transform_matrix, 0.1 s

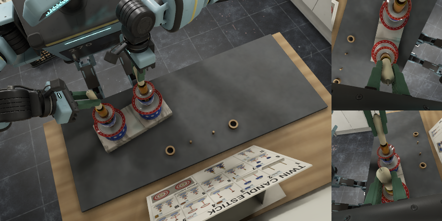R 460 -39 277, -13 75 -64, 98 18 1, 19. L 435 108 277, 3 -16 -99, -98 -18 0, 19. Base. Camera 886 70 916, -43 9 -90, 37 92 -8
right matrix: -0.126 0.983 -0.134 0.460 0.632 0.184 0.753 -0.039 0.765 0.010 -0.644 0.277; gripper: 0.019
left matrix: 0.177 -0.984 0.033 0.435 -0.970 -0.180 -0.163 0.108 0.167 -0.003 -0.986 0.277; gripper: 0.019
base: 0.000 0.000 0.000

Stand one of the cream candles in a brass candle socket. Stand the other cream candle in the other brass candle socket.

right matrix: -0.126 0.983 -0.134 0.460 0.632 0.184 0.753 -0.039 0.765 0.010 -0.644 0.266; gripper: 0.000
left matrix: 0.177 -0.984 0.033 0.435 -0.970 -0.180 -0.165 0.109 0.168 -0.002 -0.986 0.266; gripper: 0.000
